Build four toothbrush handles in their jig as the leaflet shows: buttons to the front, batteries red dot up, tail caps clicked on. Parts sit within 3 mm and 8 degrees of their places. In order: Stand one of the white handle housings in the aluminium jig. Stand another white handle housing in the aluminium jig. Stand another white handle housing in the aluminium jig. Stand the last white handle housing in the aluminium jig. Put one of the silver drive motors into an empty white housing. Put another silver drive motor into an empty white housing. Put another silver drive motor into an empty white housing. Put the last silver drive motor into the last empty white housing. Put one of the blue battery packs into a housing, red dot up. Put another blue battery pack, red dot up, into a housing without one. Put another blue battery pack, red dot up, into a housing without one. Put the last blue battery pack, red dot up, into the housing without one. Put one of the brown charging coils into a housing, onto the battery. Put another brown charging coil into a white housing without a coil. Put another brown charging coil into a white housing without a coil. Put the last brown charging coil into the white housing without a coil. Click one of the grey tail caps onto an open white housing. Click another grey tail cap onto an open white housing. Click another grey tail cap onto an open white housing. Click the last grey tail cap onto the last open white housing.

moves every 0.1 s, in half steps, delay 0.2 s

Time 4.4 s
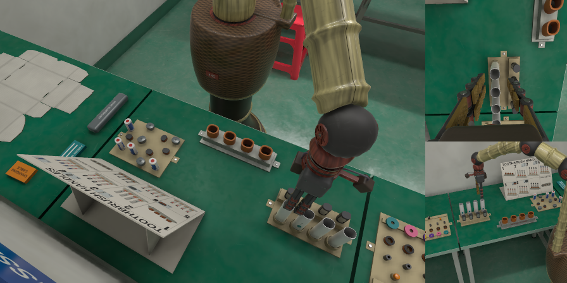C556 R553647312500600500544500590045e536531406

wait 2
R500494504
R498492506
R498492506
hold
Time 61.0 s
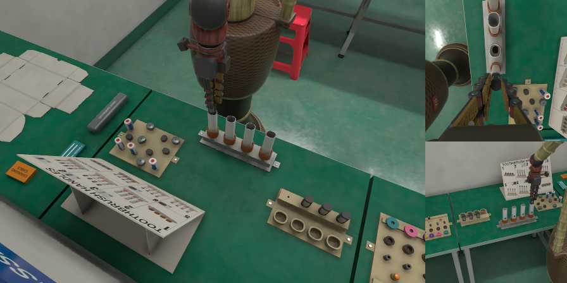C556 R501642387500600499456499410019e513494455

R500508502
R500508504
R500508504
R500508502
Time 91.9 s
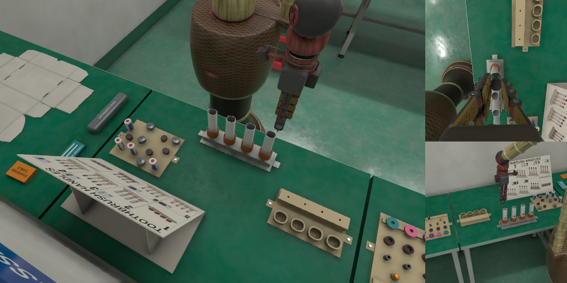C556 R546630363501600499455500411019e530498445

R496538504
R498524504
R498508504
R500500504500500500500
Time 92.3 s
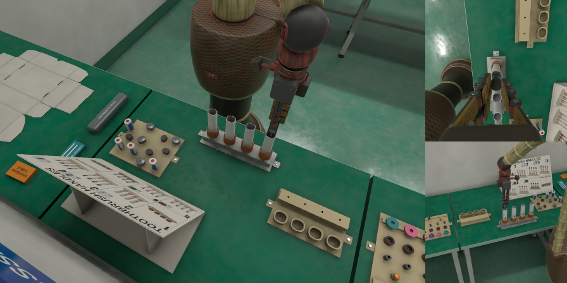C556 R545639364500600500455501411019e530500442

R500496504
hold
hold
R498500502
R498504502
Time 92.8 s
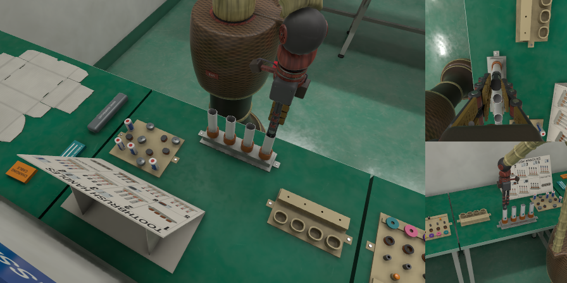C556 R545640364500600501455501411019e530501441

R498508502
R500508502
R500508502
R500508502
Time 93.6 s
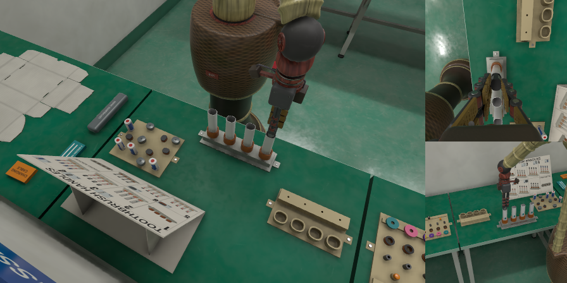C556 R545644364500600501455501411019e531503439

R500506502
R500506502
R500508504
R500508504
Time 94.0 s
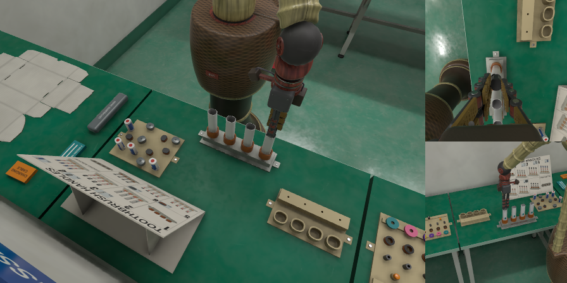C556 R545647364500600501455501411019e531504438

R500508504
R498508502
R498508504
R500506502498500500512
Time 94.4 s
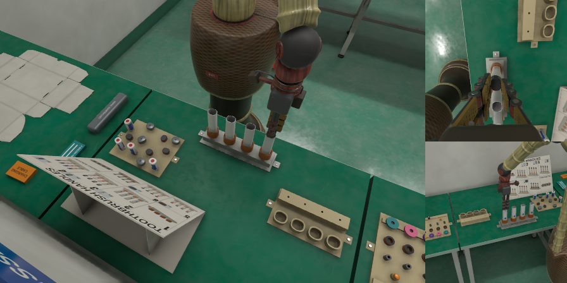C556 R545649364500600501455501411019e531505437

R500502502
hold
hold
hold
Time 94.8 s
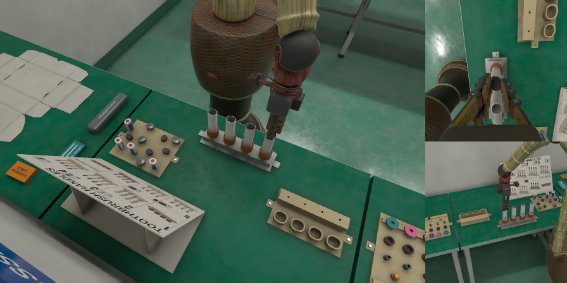C556 R545651364500600500455500411020e531506436

hold
hold
hold
hold
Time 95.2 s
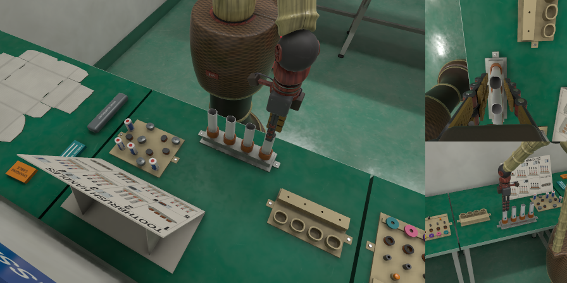C556 R545651364500600500455500411032e531506436

hold
hold
hold
R498488504500500500505
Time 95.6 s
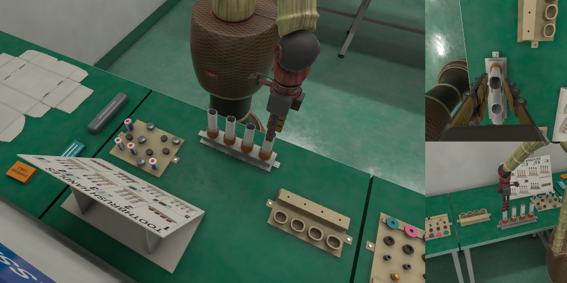C556 R545651364500600500455500411032e531506436

R494476504
R480464502
R460462499
R430470497
R406482495
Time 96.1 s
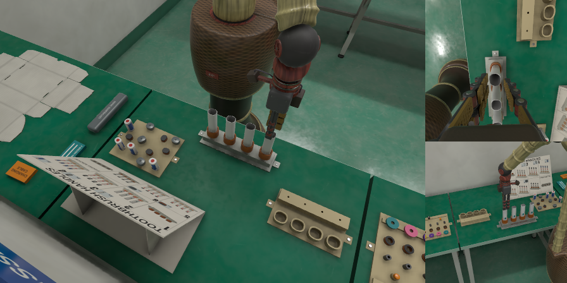C556 R543647364500600500455500411033e530504438

R392496494
R390506492
R390512494
R390516492
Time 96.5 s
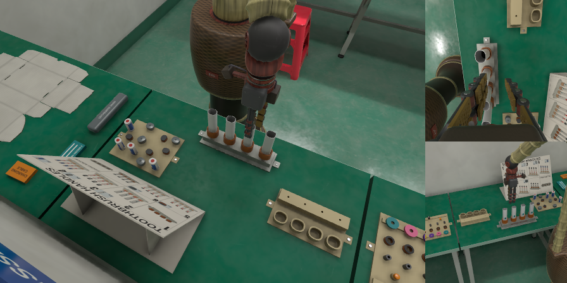C556 R526643363501600500455500411037e522502439

R390516492
R390518494
R390520494
R388520492
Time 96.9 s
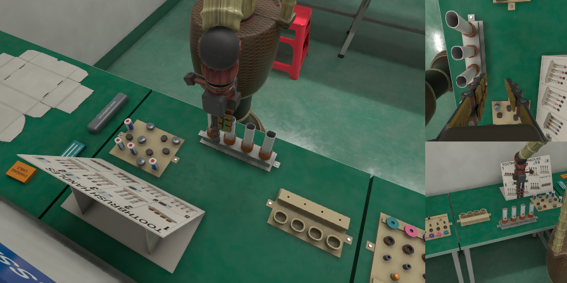C556 R503647360501600500455501411037e512505435

R390522492
R390524492
R392530492
R396534492
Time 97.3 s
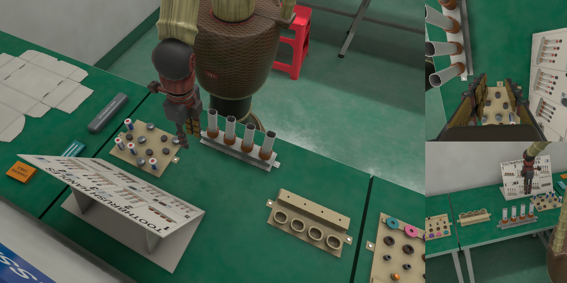C556 R481651359501600501455501411037e501509431

R406542495
R418548497
R444552499
R468550500
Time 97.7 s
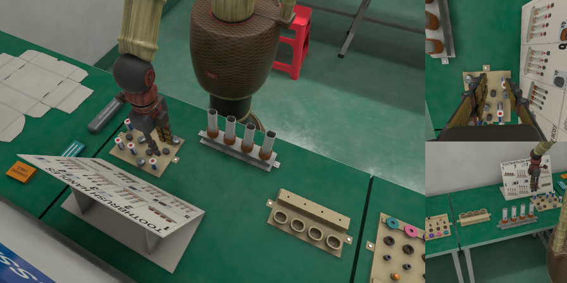C556 R460659357501600501455501411037e490517426

R488538502
R496524502
hold
R500502502
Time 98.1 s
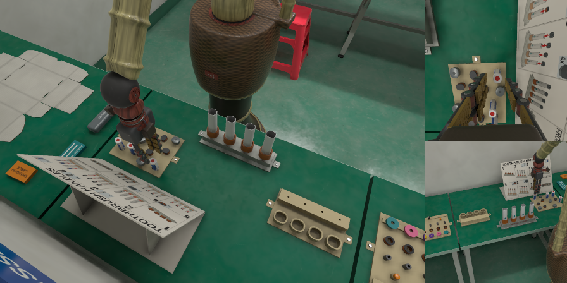C556 R451669356501600501455501411037e484525422

hold
hold
hold
R500504502498498500494
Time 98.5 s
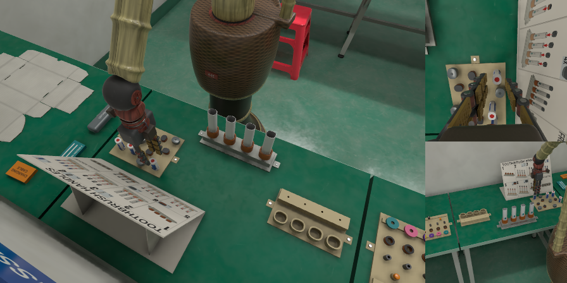C556 R451671356500600500455500411037e484526422

R498514500
R498526500
R498532500
R500526502
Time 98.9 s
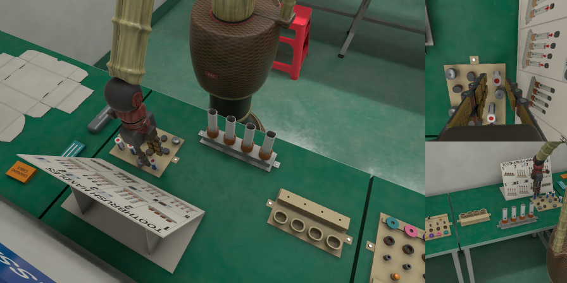C556 R451673356500600500456500410037e483527421

R500516504
R500504502
hold
hold
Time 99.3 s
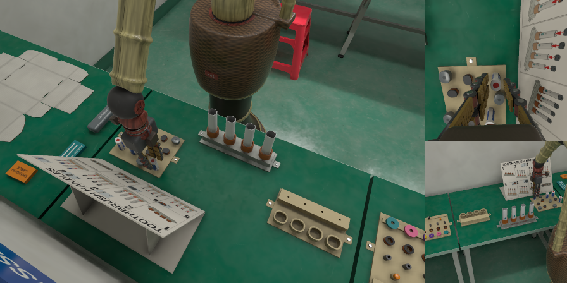C556 R451678355500600500456500410031e482530419

R500496504500500500478
hold
hold
hold
hold
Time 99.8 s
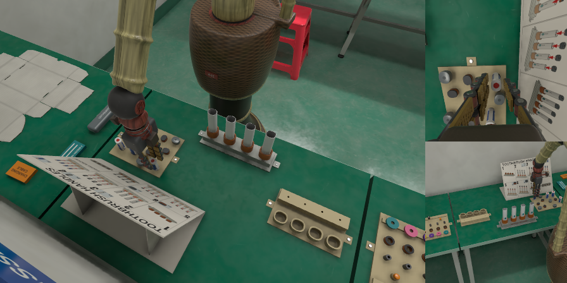C556 R451678356500600500456500410030e482531419

hold
hold
hold
hold
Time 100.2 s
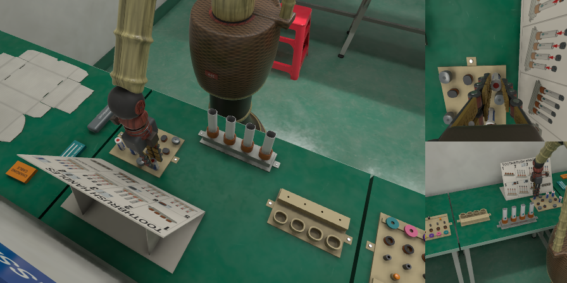C556 R451678356500600500456500410020e482531419

hold
R500486502
R502474502
R516452502
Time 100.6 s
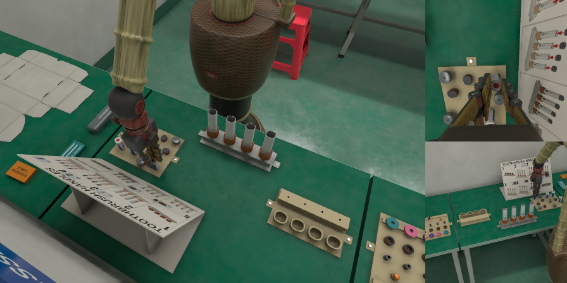C556 R451678356500600500456500410019e482531419

R534438506
R560426509
R582426511
R596430511502500500500
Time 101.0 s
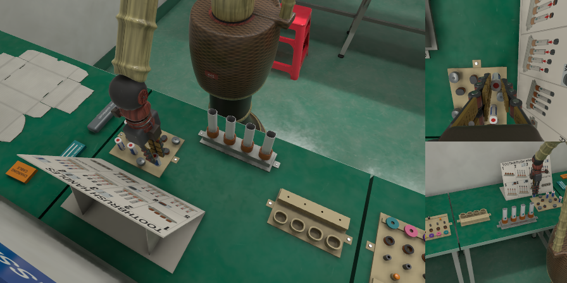C556 R458667356500600499456499410019e488522424

R602438511
R604444512
R606448512
R606448512
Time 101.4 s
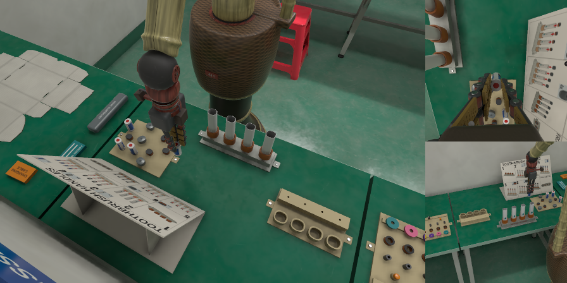C556 R476656358499600500456499410019e497513428

R608450514502500498500
R608450514
R610450514
R610450510
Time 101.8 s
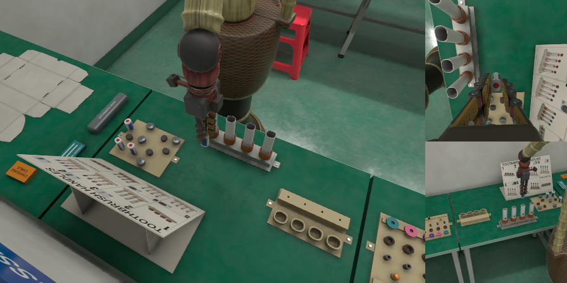C556 R498646360499600500456500410019e509505435

R610452512502500498500
R610456512
R610462514
R604474512
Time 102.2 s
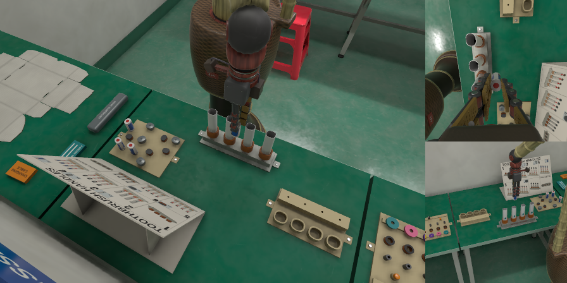C556 R520636362499600500456500410019e519500441

R592488511
R568508507502498498500
R542526507
R520530504
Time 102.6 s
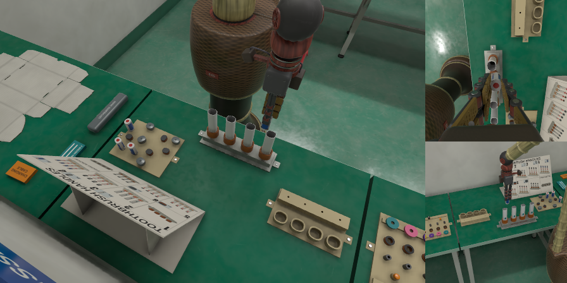C556 R541632364499600501456500410019e528498445

R506522502
R500508502
hold
hold
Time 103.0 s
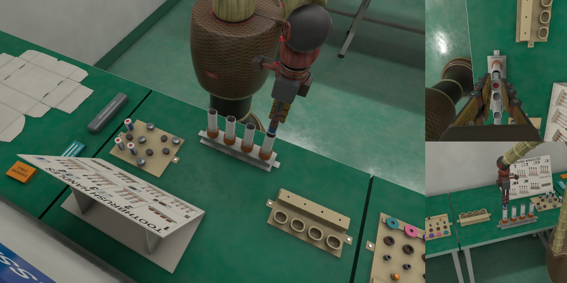C556 R545638364499600502456501410019e530500442

R500498504
R500502504498502500500
R500506504
R500508504
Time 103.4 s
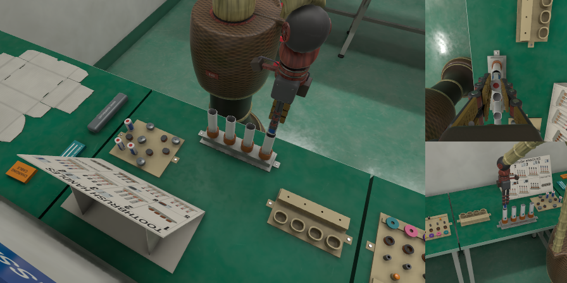C556 R545639364499600502456501410019e530500441

R498508504
R498508502
R500508502498502498500
R500508502
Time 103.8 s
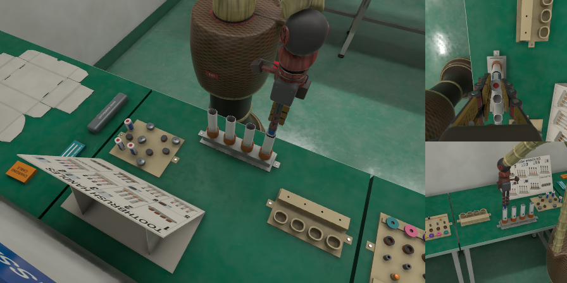C556 R545641364499600501456501410019e531501441

R500508504
R498508504
R498508504
R498508502
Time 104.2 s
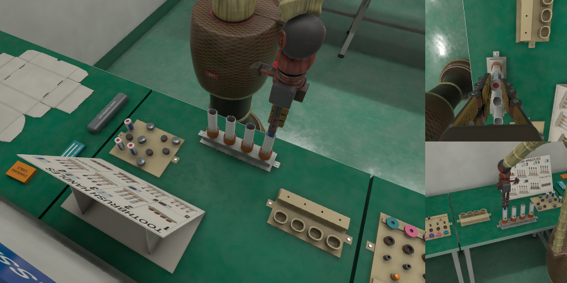C556 R545643364500600500455500411019e531502440

R500508502
R500508504
R500508504
R498508504
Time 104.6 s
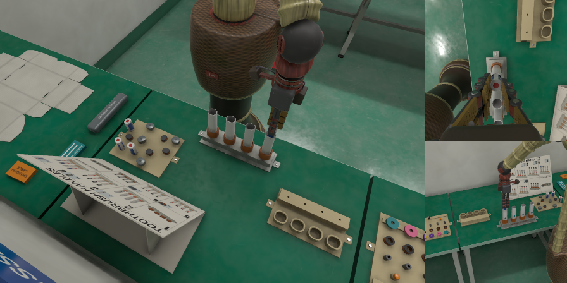C556 R545646364500600500455500411019e531503438

R498508502
R500508502
R500508502
R500508504
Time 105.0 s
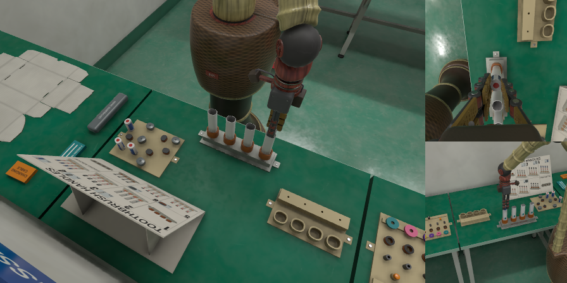C556 R545648364500600500455500411019e531504437

R500508504500500500511
hold
hold
hold
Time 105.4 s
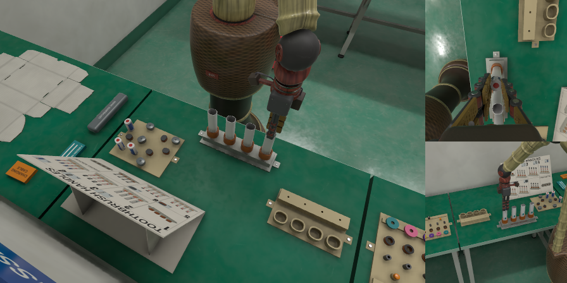C556 R545651365500600501455501411019e531505436

hold
R498496502
hold
hold
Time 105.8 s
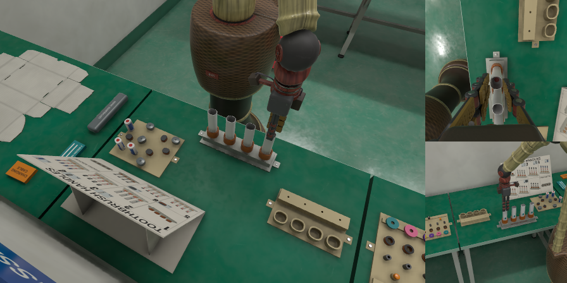C556 R545651364500600501455501411030e531506436

hold
hold
R498488504
R496478504
R480464504
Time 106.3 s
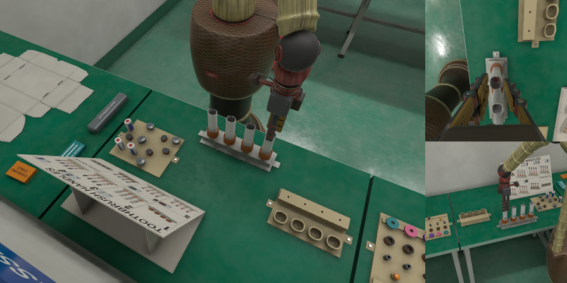C556 R545651364500600501455501411031e531506436

R460460505
R432468507
R410480509
R396492508
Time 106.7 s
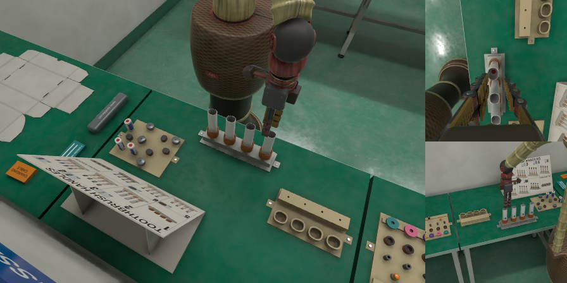C556 R539644365500600500455500411031e529503439

R392500508
R390508510
R390512510
R390514510
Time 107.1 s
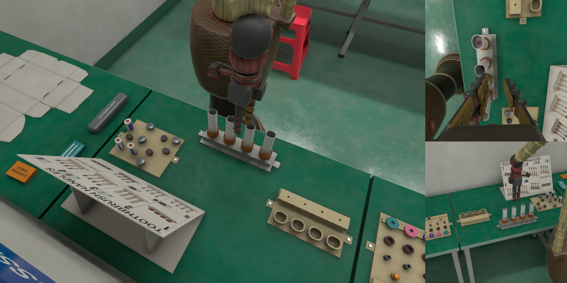C556 R518644366501600500455501411031e520501441

R390516510
R390516508
R390516508
R390516508498502502500
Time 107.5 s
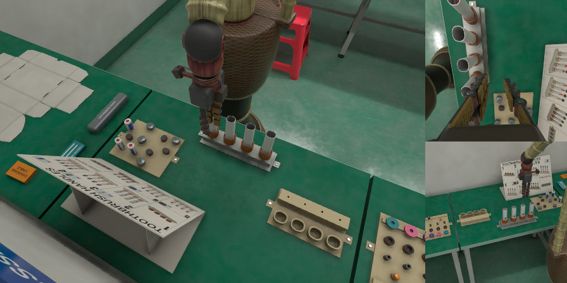C556 R496647367501600501455501411031e510503439

R392516508
R392518508
R390518508
R390520508
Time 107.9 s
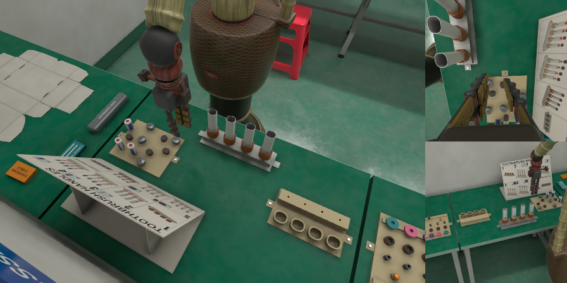C556 R473651368501600500454501411031e499506437

R390522508
R394528508
R396534508
R406540507
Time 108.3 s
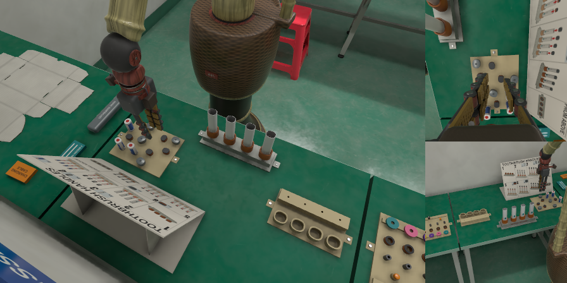C556 R451656370501600500454501411031e488511435

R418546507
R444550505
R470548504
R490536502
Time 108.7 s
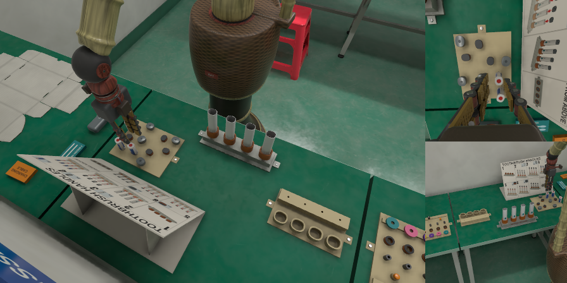C556 R433664371501600500454501411031e476520432

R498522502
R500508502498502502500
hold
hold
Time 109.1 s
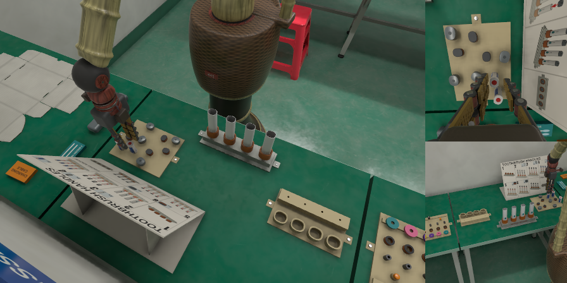C556 R430672371501600500454500411031e472525429

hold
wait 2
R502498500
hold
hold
